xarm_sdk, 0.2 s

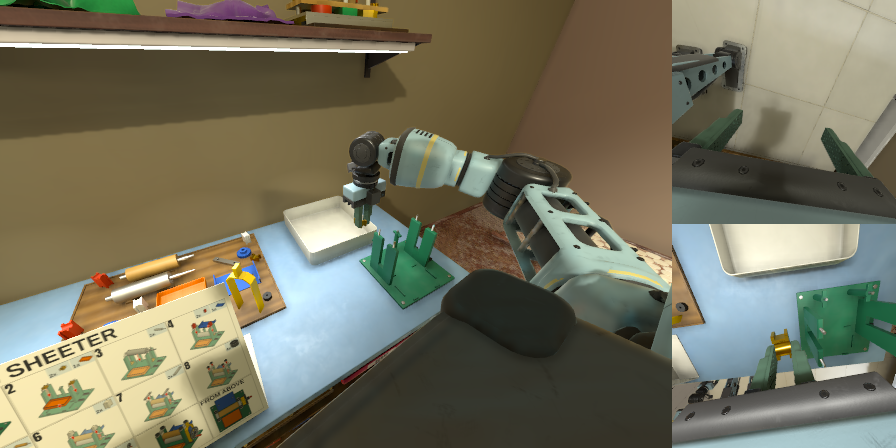R 503 -412 1062, -1 0 -100, 1 -100 0, 20. L 14 323 417, -1 0 -100, 2 100 0, 110. Base. Camera 110 -50 1439, 67 -46 -59, -57 -82 0
right.set_servo_cartesian([503.1, -412.4, 1061.8, 179.8, 0.5, 0.6])
right.set_gripper_position(156)
left.set_servo_cartesian([13.6, 322.9, 417.1, -179.8, -0.5, 179.0])
left.set_gripper_position(850)
base.move(0.0, 0.0, 0.0)

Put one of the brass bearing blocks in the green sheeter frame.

right.set_servo_cartesian([503.7, -411.9, 1062.0, 179.7, 0.6, 0.6])
right.set_gripper_position(112)
left.set_servo_cartesian([13.8, 323.2, 417.0, -179.7, -0.5, 179.0])
base.move(-14.3, -11.0, -3.7)
